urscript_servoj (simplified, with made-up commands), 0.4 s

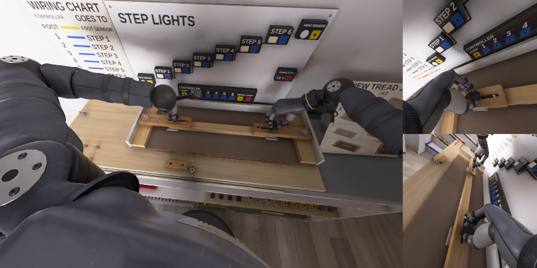R joints 78 28 -87 68 114 -65 -64, 588 -76 980, 0 -1 -100, -9 100 -1, 13, tips 13 31 124, 24 58 125, 6 61 126, -10 40 60, -21 40 54. L joints 86 70 -107 130 40 -87 110, 444 328 980, -1 0 -100, -75 -66 1, 13, tips 16 -32 124, 24 -59 126, 6 -61 125, -10 -40 60, -21 -40 54. Torso joints 771. Base. Head 26 56. Camera 113 31 1470, 50 25 -83, 44 -90 0
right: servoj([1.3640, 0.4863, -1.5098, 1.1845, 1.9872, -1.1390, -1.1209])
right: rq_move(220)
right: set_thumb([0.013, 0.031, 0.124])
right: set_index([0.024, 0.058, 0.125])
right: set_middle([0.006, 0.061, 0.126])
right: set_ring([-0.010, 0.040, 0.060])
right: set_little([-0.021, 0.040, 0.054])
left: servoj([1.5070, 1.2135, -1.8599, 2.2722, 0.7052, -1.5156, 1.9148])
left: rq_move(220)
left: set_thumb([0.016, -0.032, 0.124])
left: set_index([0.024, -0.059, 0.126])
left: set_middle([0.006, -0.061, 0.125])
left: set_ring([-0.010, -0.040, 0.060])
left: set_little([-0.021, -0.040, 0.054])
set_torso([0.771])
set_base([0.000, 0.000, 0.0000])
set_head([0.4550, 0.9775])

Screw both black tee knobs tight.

right: servoj([1.4932, 0.6312, -1.7468, 1.5421, 1.6046, -0.7023, -0.1464])
right: rq_move(254)
right: set_thumb([0.017, 0.044, 0.120])
right: set_index([0.022, 0.052, 0.123])
right: set_middle([0.006, 0.052, 0.122])
right: set_ring([-0.010, 0.041, 0.058])
right: set_little([-0.021, 0.041, 0.052])
left: servoj([1.5329, 1.4569, -1.8874, 2.2663, 0.7380, -0.9323, 1.1192])
left: rq_move(254)
left: set_thumb([0.016, -0.046, 0.120])
left: set_index([0.022, -0.050, 0.123])
left: set_middle([0.006, -0.055, 0.123])
left: set_ring([-0.010, -0.041, 0.057])
left: set_little([-0.021, -0.040, 0.053])
set_torso([0.769])
set_base([0.000, 0.000, -0.0001])
set_head([0.4524, 0.9781])
